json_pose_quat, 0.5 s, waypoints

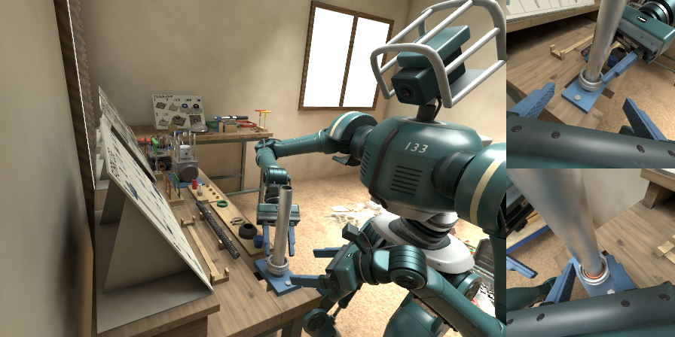R 408 -22 71, 26 71 -65, 94 -34 0, 51. L 374 54 76, 44 -76 -47, -87 -50 0, 110. Base. Camera 722 462 488, -40 -86 -33, -91 40 7
{"right": {"position": [0.408, -0.022, 0.071], "rotation": [0.240, -0.745, -0.520, -0.342], "gripper": 0.051}, "left": {"position": [0.374, 0.054, 0.076], "rotation": [0.256, 0.742, -0.428, 0.447], "gripper": 0.110}, "base": [0.000, 0.000, 0.000]}

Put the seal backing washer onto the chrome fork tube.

{"right": {"position": [0.402, -0.222, 0.076], "rotation": [0.163, -0.842, -0.344, -0.384]}}
